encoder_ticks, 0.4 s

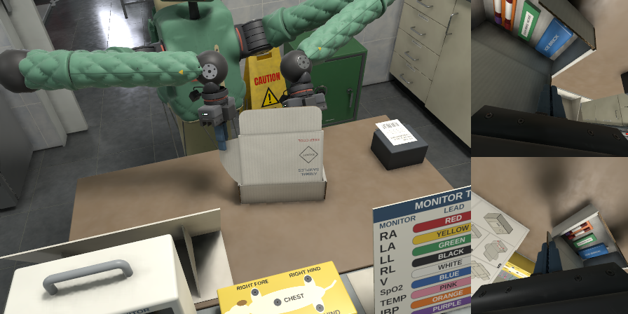R joints 125 40 -106 115 98 -83 30, 711 -110 181, 32 -5 -95, -63 73 -25, 2. L joints 129 43 -116 120 73 -62 83, 768 127 157, 66 -8 -75, 2 100 -9, 2. Torso joints 446. Base. Camera 1475 -290 832, -72 20 -67, 33 94 -8
3468,2500,848,3354,3163,1106,2390,2,3511,2538,724,3416,2884,1338,2995,2,446,0,0,2048

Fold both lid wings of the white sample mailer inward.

3477,2465,835,3294,3265,1093,2701,0,3518,2520,733,3344,3035,1315,2788,0,445,0,0,2048
